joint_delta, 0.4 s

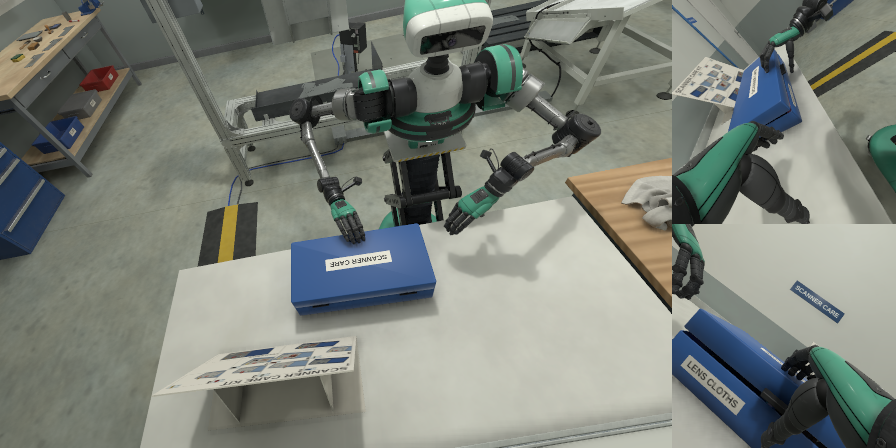R joints 116 132 -142 133 -145 -8 -162, 384 -338 951, 69 18 -70, 68 18 71, 84, tips 12 -11 123, 21 88 125, 4 88 125, -13 89 122, -28 90 109. L joints 64 40 -63 114 80 -69 -14, 408 2 967, 0 0 -100, -17 98 0, 96, tips 15 12 123, 21 -106 124, 4 -106 125, -13 -106 122, -28 -103 103. Torso joints 281. Base. Camera 974 -364 1781, -62 -4 -78, 12 98 -14

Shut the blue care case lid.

R502497493494499505498485t500500500i500495500m500492500r500500500l500501500 L501499500498500500500500t500500501i500500500m500501501r500500500l500499499 B500500500
